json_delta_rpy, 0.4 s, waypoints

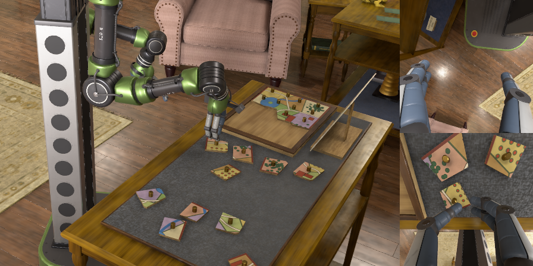R 394 -226 871, 0 1 -100, -40 -92 -1, 15, tips 0 -17 145, 12 15 146, -12 15 146. L 128 220 739, 16 0 -99, -99 0 -16, 126, tips 0 75 145, 12 -74 147, -12 -74 147. Base. Camera 345 -1796 1826, 0 85 -52, 100 4 6

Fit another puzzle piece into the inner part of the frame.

{"right": {"position": {"x": -83.5, "y": -144.5, "z": -2.4}, "rotation": {"roll": -0.5, "pitch": 0.0, "yaw": -24.3}, "grip": 0.11, "thumb": {"thumb_x": 0.0, "thumb_y": 0.5, "thumb_z": 0.0}, "index": {"index_x": 0.0, "index_y": -0.3, "index_z": 0.0}, "middle": {"middle_x": 0.0, "middle_y": 0.6, "middle_z": 0.0}}, "left": {"position": {"x": -0.2, "y": 0.1, "z": 0.0}}, "base": {"forward": 0.1, "left": 0.1, "turn_left": 0.0}}
